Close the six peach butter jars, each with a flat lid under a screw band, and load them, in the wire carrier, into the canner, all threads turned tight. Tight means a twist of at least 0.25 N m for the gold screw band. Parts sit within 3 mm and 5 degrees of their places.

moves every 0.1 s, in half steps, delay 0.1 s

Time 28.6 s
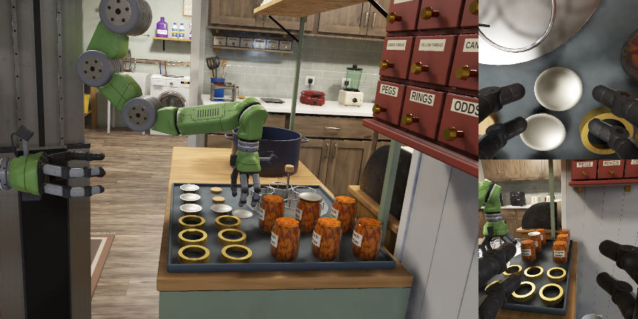C515 R435564440596500528528500404081t518451647i518548647m482548647r482452647e334540482 L511607528499600500526500403062t518539640i518461640m482461640r482539640e430549534

L493502498500502500500
hold
L496500498
L496502498
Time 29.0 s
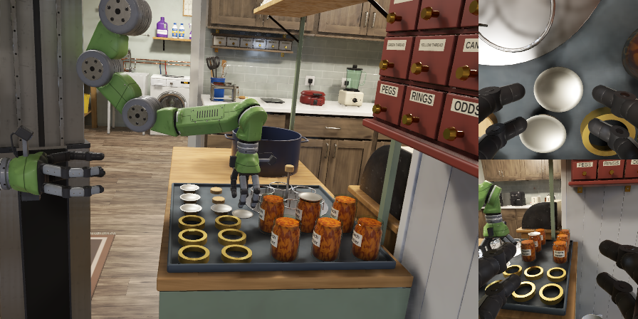C515 R435564440596500528528500404081t518451647i518548647m482548647r482452647e334540482 L511608528500600500525500403062t518539640i518461640m482461640r482539640e430549534

L494512499
L494524499500500497500
L494534499
L496538498
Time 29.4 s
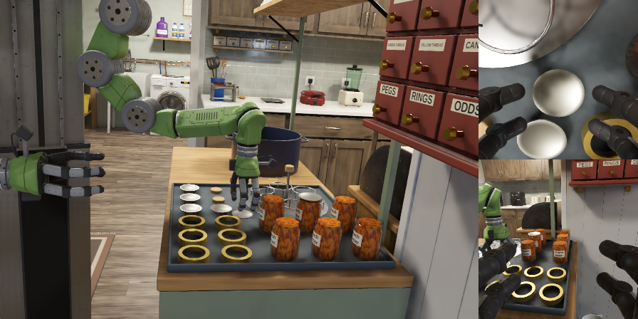C515 R435564440596500528528500404081t518451647i518548647m482548647r482452647e334540482 L511612528500600500525500403062t518539640i518461640m482461640r482539640e429551534

L496530498
L496518498
L494510499
L494506499
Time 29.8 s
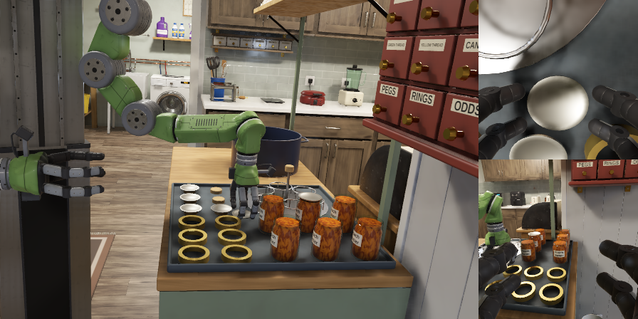C515 R435564440596500528528500404081t518451647i518548647m482548647r482452647e334540482 L511617528500600500525500403062t518539640i518461640m482461640r482539640e430552534

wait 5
L494500499
hold
hold
L496504498498502501500
L496508498
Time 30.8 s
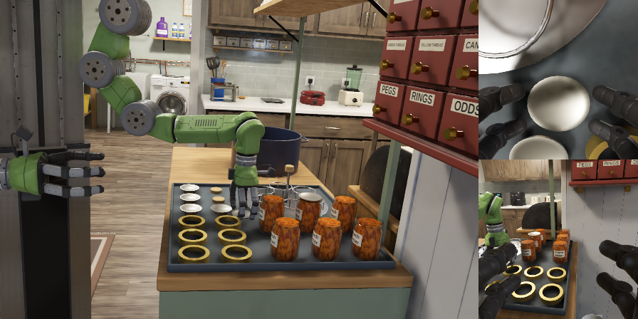C515 R435564440596500529529500404081t518451647i518548647m482548647r482452647e334540482 L511617528501600500525500403062t518539640i518461640m482461640r482539640e429552534

hold
hold
L494504499
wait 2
Lt500498499i500502500m500502500r500498500
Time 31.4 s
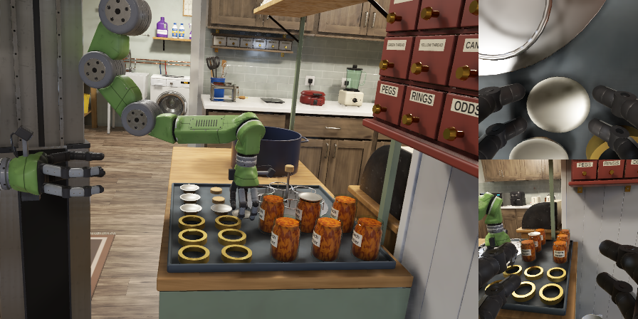C515 R435564440596500529529500404081t518451647i518548647m482548647r482452647e334540482 L511617528500600500524500403062t518539640i518461640m482461640r482539640e430552534

Lt500495498i500507499m500507499r500493499
hold
Lr500495499
hold
hold
